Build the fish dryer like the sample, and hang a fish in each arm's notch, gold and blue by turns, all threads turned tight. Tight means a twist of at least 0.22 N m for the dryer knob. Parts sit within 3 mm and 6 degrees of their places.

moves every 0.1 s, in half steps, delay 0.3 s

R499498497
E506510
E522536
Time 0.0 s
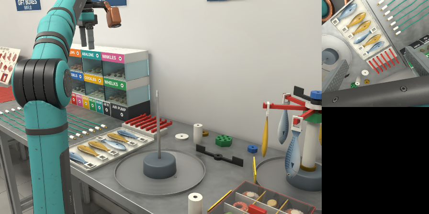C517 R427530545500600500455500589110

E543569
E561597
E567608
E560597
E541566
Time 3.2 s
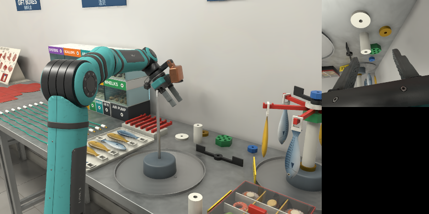C517 R518595555559576473542500591064

R568582492488510479500
R532554494
hold
hold
hold
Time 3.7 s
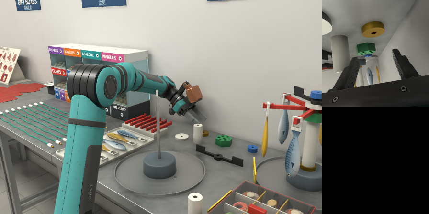C517 R543615553569556455554500584064

hold
hold
hold
hold
R499496498
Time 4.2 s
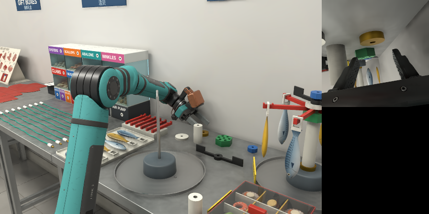C517 R544619552570555454555500584064

R498494497
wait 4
R499514498
R498530501
R498544501
R500542500
R499528498
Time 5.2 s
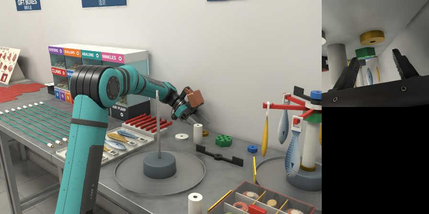C517 R544619552570555454555500584064

hold
R499504498
R499498498502500499491
hold
R501496497502500499491
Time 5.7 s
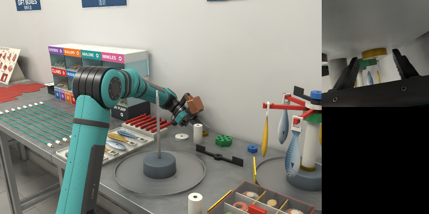C517 R544626553570554454555500584064

hold
R501498497500500500491
hold
hold
hold
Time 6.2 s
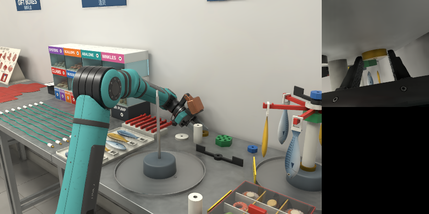C517 R544626553570554454555499584047

R495470496501500502491
R489438491503500505500
R471394478508498512500
R450366461513494520500
R432350447515492523500
R422344434516492525500
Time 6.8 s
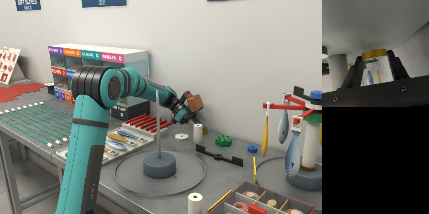C517 R543622552569556454555500584044

R416348423515496524500
R415352411511498519500
R413358398507502512500
R413366387502506503500
R415374374498510497500
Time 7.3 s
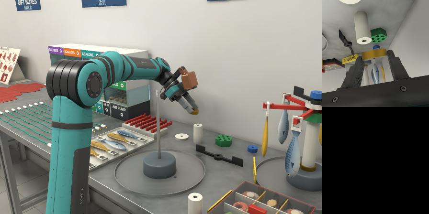C517 R530594542562570463552500586044

R417380363494512490500
R419386355491516486500
R419388353487516484500
R418392350486518483500
R421398347485514482500
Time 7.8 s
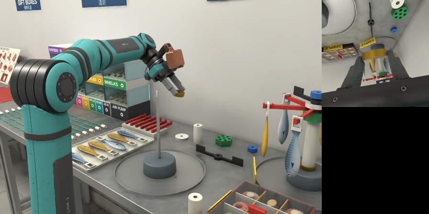C517 R514569519560570461555499583044

R432418341486502481500
R447446342487490483500
R463486371490486487500
R478518411493488490500
R490528455
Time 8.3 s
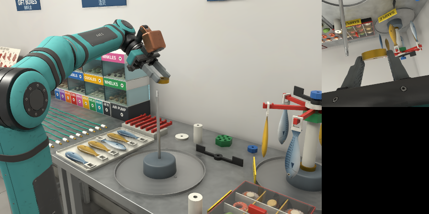C517 R499550490564559451561499579044

hold
hold
hold
hold
hold
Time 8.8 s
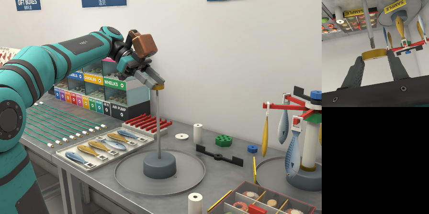C517 R496552476570554453556500583044

R499502498
R499506498
R499510498
R497512499500498500500
R497514499
R497514499
R499514498
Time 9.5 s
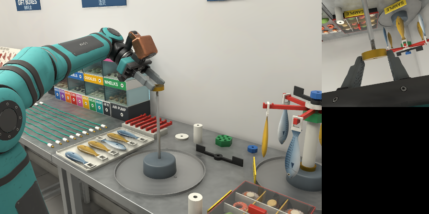C517 R496554476570554453556499583044

R499512498
R499514498
R499514498
R499514498
R499510498
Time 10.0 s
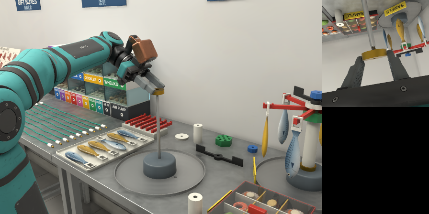C517 R496557476570554454555500584044

R497506499
hold
hold
hold
R498522497
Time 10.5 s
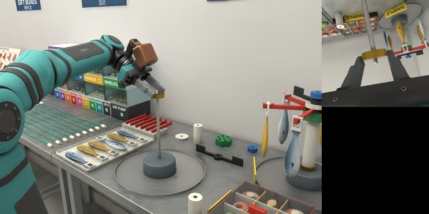C517 R496560476570554454555500584044

R498546497
R499576498
R497594499
R497606499
R497610499
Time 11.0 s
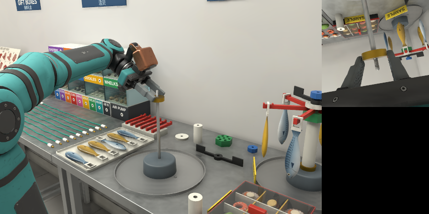C517 R496564476570554454555500584044

R498612497
R499612498
R497612499
R497610499
R497610499
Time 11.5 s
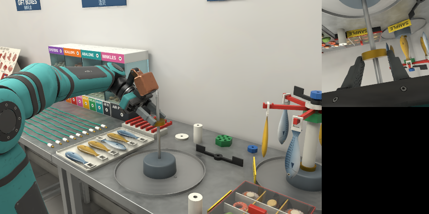C517 R496585476571554454555500584044

R497606499
R497590499
R497568499
R498540497
R499520498
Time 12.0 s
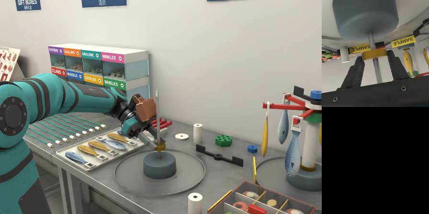C517 R496606476570554454555500584044

hold
hold
hold
hold
R499496498500500500520
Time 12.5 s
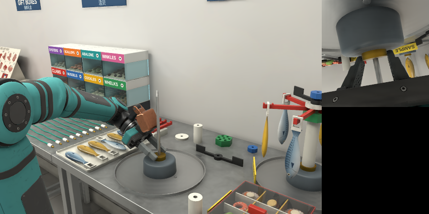C517 R496614476570554454555500584044

hold
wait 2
R489490505
R475474516
R479464545499492498500
R508460581497480495500
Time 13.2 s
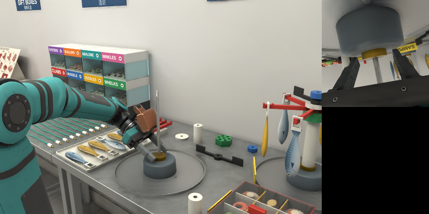C517 R496614476570554454555500584064

R549466612495466492500
R587474632494454487500
R610476638495444487492
R622472641498436486500
R626466642499430486500
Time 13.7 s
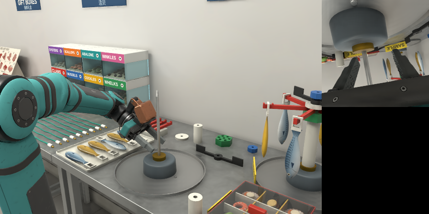C517 R496608486575552459548500588064

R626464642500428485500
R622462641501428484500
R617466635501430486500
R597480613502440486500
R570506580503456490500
